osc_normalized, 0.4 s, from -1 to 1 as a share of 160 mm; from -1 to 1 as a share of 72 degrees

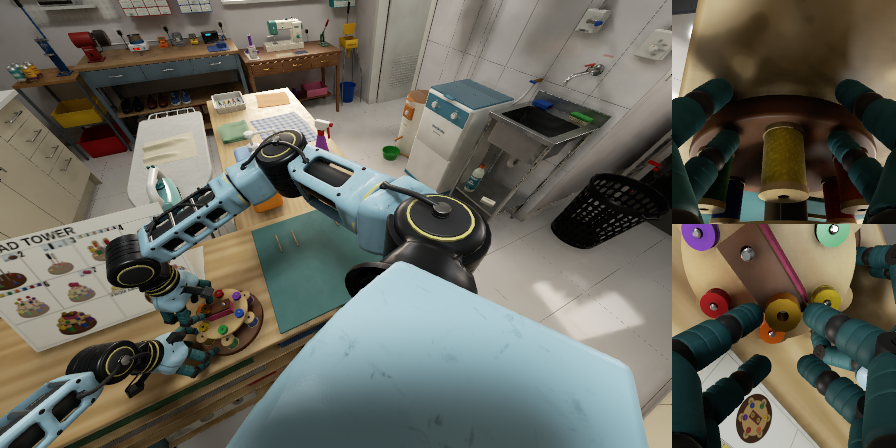R 476 -60 136, 0 0 -100, -39 92 0, 23, tips 19 -20 131, 19 19 131, -19 17 130, -19 -16 130. L 457 7 26, -3 -35 -94, 99 -10 0, 60, tips 19 38 131, 19 -38 131, -19 -38 131, -19 38 131. Base. Head -60 50. Camera 90 -66 684, 32 -55 -77, -86 -51 0

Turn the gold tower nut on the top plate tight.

[-0.091, 0.047, 0.003, 0.002, -0.001, 0.692, 0.60, 0.000, 0.000, 0.000, 0.000, 0.000, 0.000, 0.000, 0.007, 0.004, 0.000, -0.007, 0.004, 0.000, 0.000, 0.000, 0.000, 0.000, 0.000, -0.07, 0.000, 0.000, 0.000, 0.000, 0.000, 0.000, 0.000, 0.000, 0.000, 0.000, 0.006, 0.001, 0.000, 0.000, 0.000, 0.000, 0.000]
